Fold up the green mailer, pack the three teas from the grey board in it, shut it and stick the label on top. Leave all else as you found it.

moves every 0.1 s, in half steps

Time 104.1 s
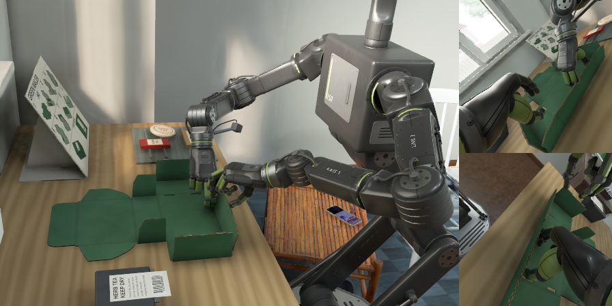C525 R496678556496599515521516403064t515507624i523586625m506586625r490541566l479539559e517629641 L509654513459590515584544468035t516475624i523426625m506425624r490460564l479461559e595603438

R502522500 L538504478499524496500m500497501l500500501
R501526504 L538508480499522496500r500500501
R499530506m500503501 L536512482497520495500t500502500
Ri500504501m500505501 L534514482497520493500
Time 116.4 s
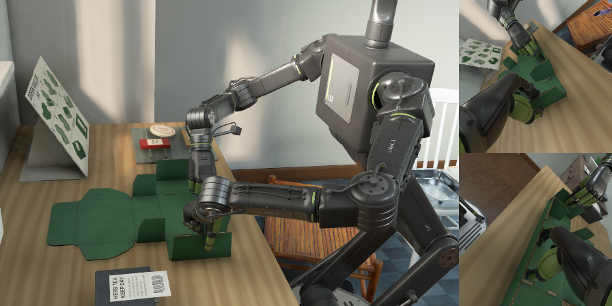C525 R496679555496599511521511403064t515507624i524586625m507586625r490541566l479539559e518631641 L499670491498600507527507404012t515473624i524446625m506446625r490460566l479461559e575612447

Lm500504500
Lt501488498i499504498m500503498r500500499l500500499
Lt500494500i500501500m500502500r500501500l501500500
Ri500505501 Lt500495501
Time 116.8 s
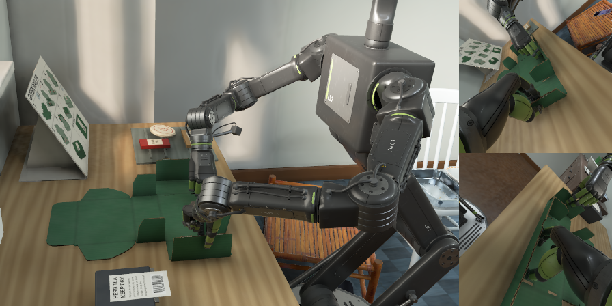C525 R496679555496599511521511403063t515507624i524586625m507586625r490541566l479539559e518631641 L499670491498600507527507404003t516467624i523450625m506449624r490460566l479461559e575612447

Rm499503502 Lt500498500i500499500m500499500r500500501
Lt502479493i497510496m499509495r500499498l500500498
Ri501506501 Lt504464482i495518491m498517490r500500497
L500500502t505461478i494521490m498520488r500500497l500500497
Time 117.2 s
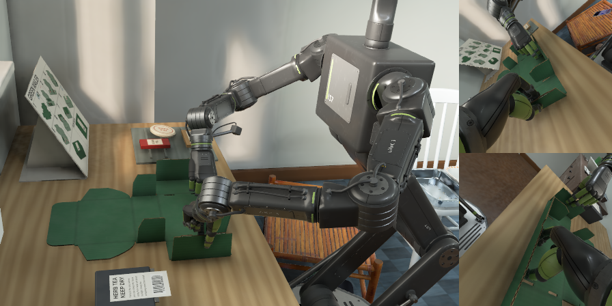C525 R496678555496599511521511403063t515507624i523585625m506586625r490541566l479539559e518631641 L499670491498600507527507404000t516463623i523451625m505451624r490460564l479461558e575612447

Rm500504502 Li495520489r500500497
Lt505462478r500500497l501500498
Lr500500497l501499498
Ri501506500 Lr500500497l500499498
hold
Lr500499497l500500498
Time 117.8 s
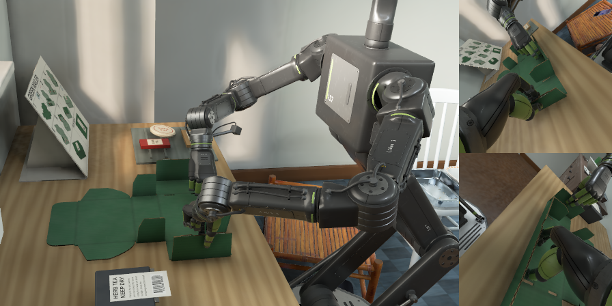C525 R496678555496599510521511403063t515507624i524586626m506586626r490541566l479539559e518631641 L499670492498600507527507404000t516463623i523452625m506451624r490460559l479460554e575612447

Rm499503501 L500494502498500500500
Ri501506499 L499484508492500499500l500499498
L496474513489500496500
L494468521487500496500r499499499l500499499
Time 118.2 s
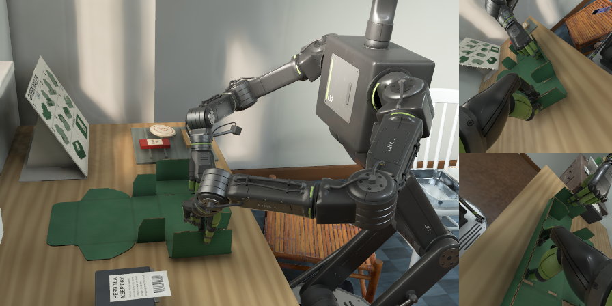C525 R496678555496599511521511403063t515507624i523586625m506586625r490541566l479539559e518631641 L499668492499600503527504404000t516463623i523452625m506451624r491459557l479459552e574611447

L493466529485500495500
L492464535483500495500
Ri502507500 L489464541481500495500r500498499
L488468545481500495500
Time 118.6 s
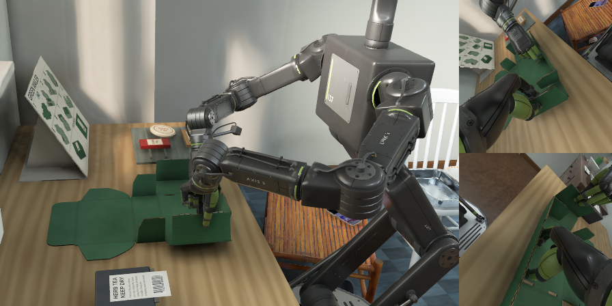C525 R496679555496599511521511403063t515507624i523586625m506586625r490541566l479539559e518631641 L497660499503599489526489404000t516463623i523451625m506451624r490458556l478459552e567607450

Rm499504502 L488472547483500495500
Ri502507501 L487478549483500495500t505463479m497520486
L487484550483498495500e454478530
L487492552482500497500
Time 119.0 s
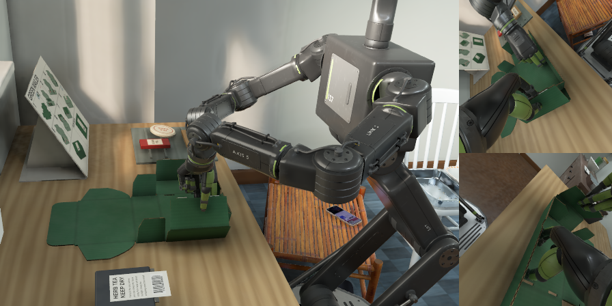C525 R496678555496599511521511403063t515507624i524586625m506586625r490541566l478539559e518631641 L495656507506597477526476406000t516462623i523451625m506451625r490457556l478459551e557602456

L487498552484500497500
L487502550485500495500
L489504541489500496500
Rm499503501 L494506521
